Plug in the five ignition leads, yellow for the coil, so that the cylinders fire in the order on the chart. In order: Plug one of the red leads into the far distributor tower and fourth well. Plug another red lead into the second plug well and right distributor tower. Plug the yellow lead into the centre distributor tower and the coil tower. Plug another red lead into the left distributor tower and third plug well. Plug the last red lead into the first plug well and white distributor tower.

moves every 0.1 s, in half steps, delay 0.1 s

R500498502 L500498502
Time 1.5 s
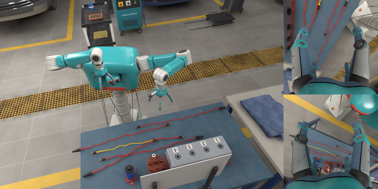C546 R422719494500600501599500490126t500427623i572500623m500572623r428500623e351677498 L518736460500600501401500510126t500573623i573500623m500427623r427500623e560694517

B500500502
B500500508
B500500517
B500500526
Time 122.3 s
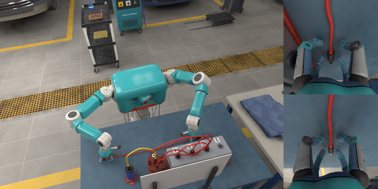C546 R423801395485599496450488414044t500472623i529500623m500529623r470500623e373751440 L576800427519598504417514555053t500533623i533500623m500466624r466500623e588722489

hold
Rt500507500i491500500m500492500r508500500 Lt500492500i492500500m500509499r508500500
R500504500500500500500t500511500i488500500m500489500r511500500 Lt500489500i489500500m500513499r512500500
Rt500511500i488500500m500488500r512500500 Lt500489500i489500500m500513500r512500500
R498502500t500511501i488500500m500488500r512500500 Lt500489500i489500500m500512500r512500500
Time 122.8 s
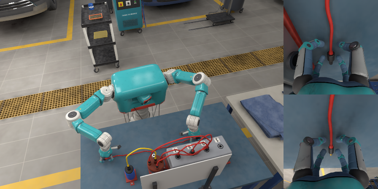C546 R423801395485599496450489414038t500475623i526500623m500527623r473500623e373752440 L575800427518598504417513555047t500529623i530500623m500469623r469500623e588723489

Rt500504501i495500500m500494500r506500500 Lt500489501i489500501m500512500r512500500
Rt500515492i477500486m500476486r524500486 Lt500490501i489500501m500500499r500500499
Rt500530475i459500461m500457460r543500460 Lt500495497i490500495m500514493r514500493
Rt500534467i457500448m500453446r546500446 Lt500477483i467500474m500541471r541500471
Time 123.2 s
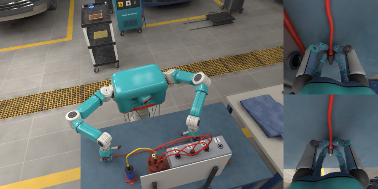C546 R423801395485599496450489414015t500488622i513500622m500517623r484500623e373752440 L576801427519598504417514554021t500513623i515500624m500479625r478500625e588723489

Rt500533466i457500446m500454443r546500443 Lt500467468i458500451m500552448r551500448
Lt500467467i459500448m500551441r551500442
R500490502t500532467i458500447m500455444 L500492502m500551440
R502478502t500530473i460500456m500456453r544500453 L500480502
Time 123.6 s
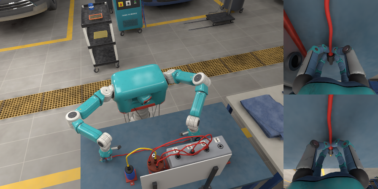C546 R423802395485599496450489414010t500491620i510500620m500514622r485500622e373752440 L576801427519598504417514554015t500509620i509500620m500481623r481500622e588723489

R504464504t500526479i464500465m500460462r541500462 L500464502
R509450505t500525481i465500468m500461465r540500465 L500448502i460500449
R509448505 L500446502
R506456503t500525480i464500467 L500456502
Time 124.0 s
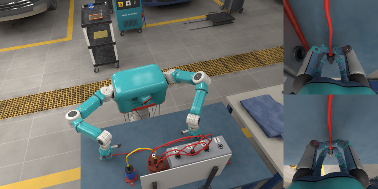C546 R424795395485599496450489414011t500491620i510500621m500515622r485500622e374749440 L576795427519598504417514555015t500509619i509500620m500481623r481500622e588720491

R504472502r540500464 L500472502
R502486502 L498486502
hold
hold
